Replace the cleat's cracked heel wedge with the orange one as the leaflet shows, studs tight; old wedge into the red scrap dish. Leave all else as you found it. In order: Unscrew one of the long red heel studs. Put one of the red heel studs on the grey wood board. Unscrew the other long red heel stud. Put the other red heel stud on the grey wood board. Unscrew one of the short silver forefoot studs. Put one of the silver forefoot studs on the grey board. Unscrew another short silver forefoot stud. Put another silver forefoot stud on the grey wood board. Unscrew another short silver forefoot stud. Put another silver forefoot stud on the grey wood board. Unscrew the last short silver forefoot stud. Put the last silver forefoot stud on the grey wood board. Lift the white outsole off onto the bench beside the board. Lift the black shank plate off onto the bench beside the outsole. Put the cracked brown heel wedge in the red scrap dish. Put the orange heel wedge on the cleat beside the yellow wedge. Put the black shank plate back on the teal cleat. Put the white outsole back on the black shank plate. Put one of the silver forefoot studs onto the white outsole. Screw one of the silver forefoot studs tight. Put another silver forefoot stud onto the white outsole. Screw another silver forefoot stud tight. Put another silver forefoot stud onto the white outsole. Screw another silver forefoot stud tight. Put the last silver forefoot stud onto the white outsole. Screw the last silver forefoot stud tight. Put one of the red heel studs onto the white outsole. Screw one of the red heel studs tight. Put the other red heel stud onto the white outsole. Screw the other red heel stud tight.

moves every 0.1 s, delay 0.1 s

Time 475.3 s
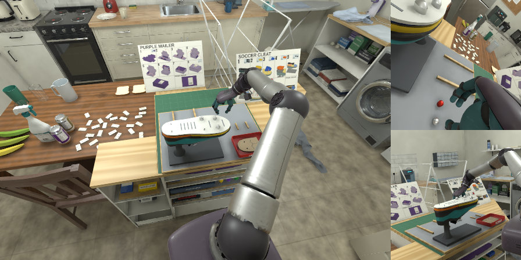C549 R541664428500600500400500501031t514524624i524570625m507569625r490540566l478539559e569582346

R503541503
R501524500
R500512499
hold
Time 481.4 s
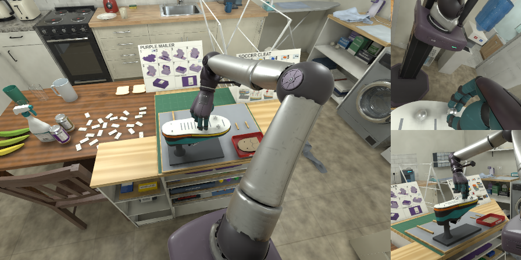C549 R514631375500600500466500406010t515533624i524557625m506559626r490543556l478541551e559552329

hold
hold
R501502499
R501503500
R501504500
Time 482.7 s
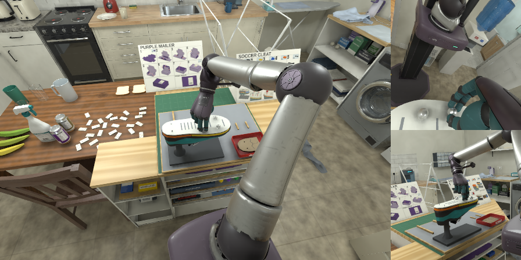C549 R514633375500600500466500406010t515534624i524557625m506559626r490543556l478541551e559553329

R501500500
R500500500
hold
hold
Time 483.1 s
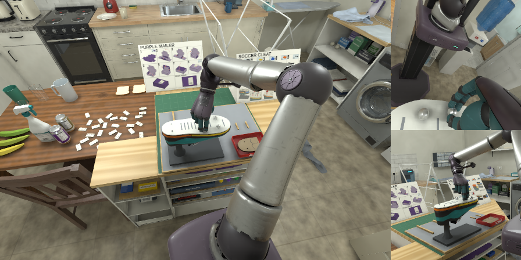C549 R515633375500600500466500406010t515533624i523557625m507559625r490543556l478542551e559553330

R500500499
hold
R500501499
R500501499500501500500
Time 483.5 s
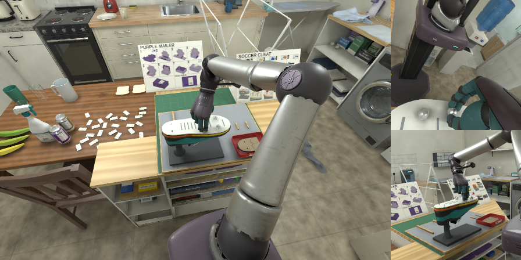C549 R514633375500600500466500406010t515533624i523558625m507559626r490543556l478542551e559553330

R500501499500506500500
R500501499500514500500
R500501498501531500500
R500500498501549500500
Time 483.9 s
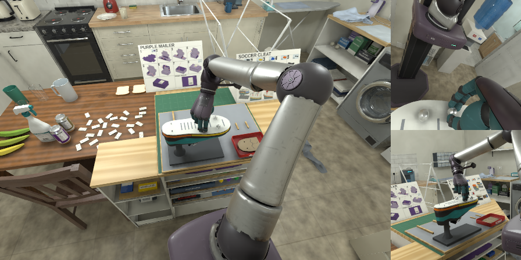C549 R514634375500600500461500408010t515533624i523558625m507560626r490543556l478542551e560553329

R500500498501562500500
R500500498500568500500
R499500498500570501500
R499500499500571501500
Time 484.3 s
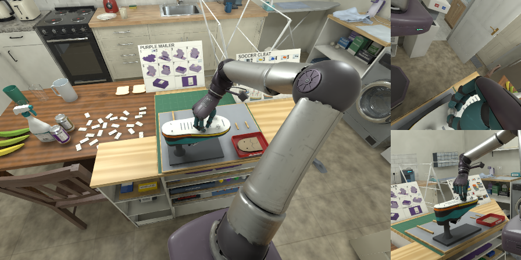C549 R514634375501600500416501446010t515533624i523557625m507559625r490543556l478542551e562546318

R499500499500571501500
R499500499500571500500
R499500499501571500500
R499500499501569500500t502512496i500497499m499495498
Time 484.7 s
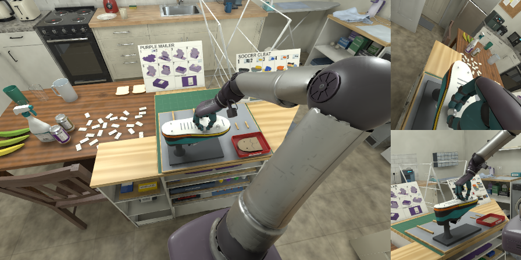C549 R514634375500600499403500523010t514532624i523556625m507559625r490543556l478542551e555535300

R500500499501559500500
R500500499501548500500
R500500499501540500500
R499500499501535500500
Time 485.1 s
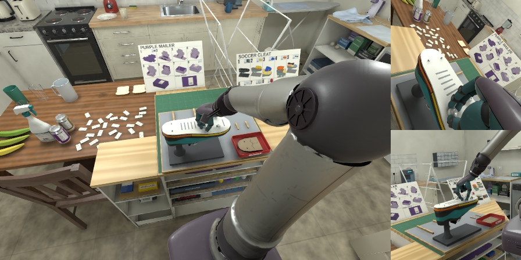C549 R514634376500600499440501580010t514533624i524557625m506559625r490543556l478542551e541529286

R499500499501531500500
R499500499500527500500
R499500499500524500500
R499500499500523500500
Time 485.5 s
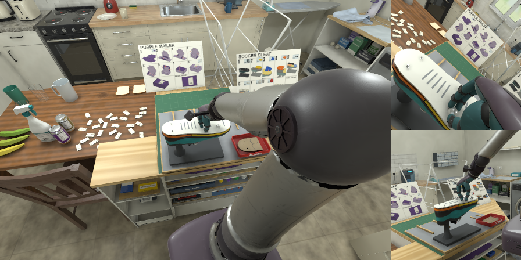C549 R514634375500600500474500596010t514534624i524557625m506560625r490543556l478542551e534528281

R499500499500523499500
R499500499500523499500t503510497i499496499m500493497
R499500499500526499500e494500503
R500500500500531499500
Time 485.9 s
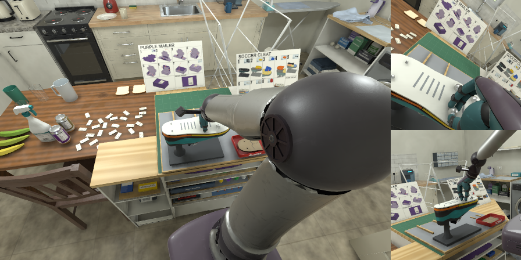C549 R514634375500600500503500600010t514534623i524557625m506560625r490543556l478542551e532528280

R500500500500535499500
R500500500501539499500
R500500501501548499500
R500500501500558499500
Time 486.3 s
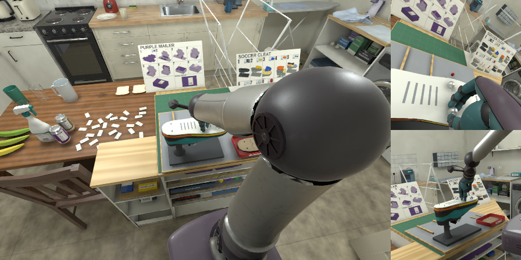C549 R514634375499600499535501594010t515534623i524557625m507560625r490543556l478542551e531529282

R500499501500566499500
R500499501500569498500
R500500500499570498500
R500500500499571499500
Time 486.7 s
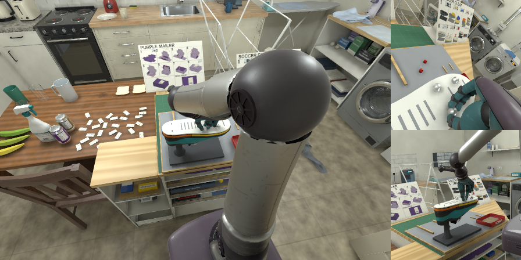C549 R514634376499600501586501551010t515534624i524557625m507560625r490543556l478542551e526531296

R501500500499571499500
R501500500499571499500
R501500499499570500500
R501499499499567500500
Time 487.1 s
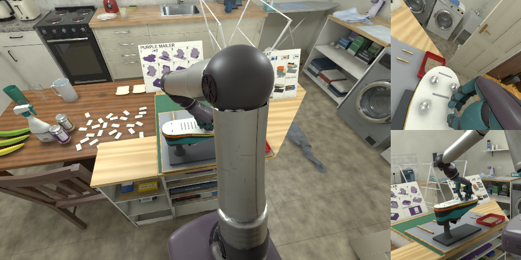C549 R514634376500600501596501474010t515534624i524557625m507560625r490543556l478542551e519537312

R500499499499548500500
R500499499498527500500
hold
Ri498495498
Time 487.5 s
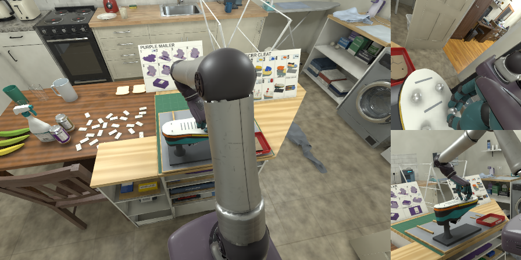C549 R514634376501600501565500424010t515534624i524557625m507560625r490543556l478542551e517542320

hold
hold
Rt501505499i500497499m500496499
R499498498500499500500t499500500i501500500m500500501
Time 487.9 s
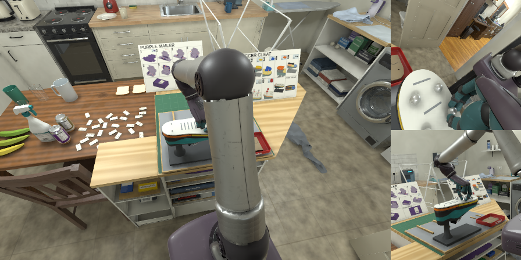C549 R514634376500600500563500422010t516534624i523558625m507560625r490543556l478542551e517543321

R499498498500495500500t500498500i500502500m500502500
R500499498500486500500t500496500i500504500m500504499
R500499498500468500500m500503499e503492486
R501499499500451500500t500498500
